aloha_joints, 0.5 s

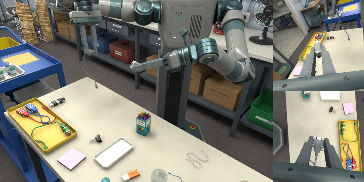R joints 56 100 -30 127 -76 86 -2, 417 -494 296, 35 10 -93, 54 -83 12, 30. L joints 63 -5 -44 80 -88 70 -53, 575 -292 289, -23 -91 -35, -92 32 -24, 15. Torso joints 741. Camera 1348 -316 680, -84 2 -54, 3 100 0
[1.106, -0.086, -0.772, 1.390, -1.540, 1.224, -0.929, 0.12, 0.971, 1.741, -0.528, 2.217, -1.327, 1.508, -0.030, 0.23, 0.741]

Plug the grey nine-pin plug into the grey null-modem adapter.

[1.129, -0.104, -0.757, 1.385, -1.542, 1.239, -0.570, 0.00, 1.019, 1.575, -0.433, 2.127, -1.309, 1.597, -0.436, 0.01, 0.741]
